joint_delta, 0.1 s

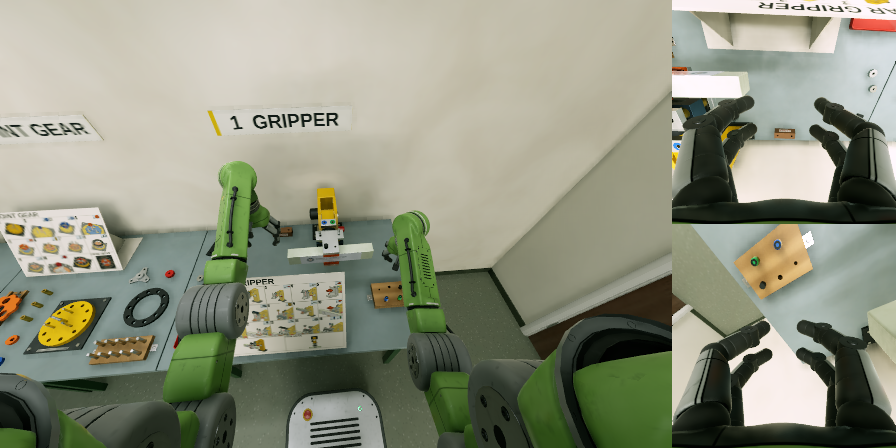R joints 6 -18 67 55 30 -110 -33, 540 -272 974, 22 -13 -97, 48 88 0, 29, tips 19 -22 147, 18 22 147, -18 22 146, -18 -23 146. L joints 0 9 73 28 53 -139 -37, 584 196 1083, 2 1 -100, 1 100 1, 67, tips 18 41 147, 18 -41 147, -18 -41 147, -18 41 147. Torso joints 836. Base. Camera 112 -7 1680, 65 -6 -76, -9 -100 0

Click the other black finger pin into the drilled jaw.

R524517430484449596482501t500500500i500500500m500500500r500500500 L500500500500500500500499i500500500m500500500r500500500 B500500500
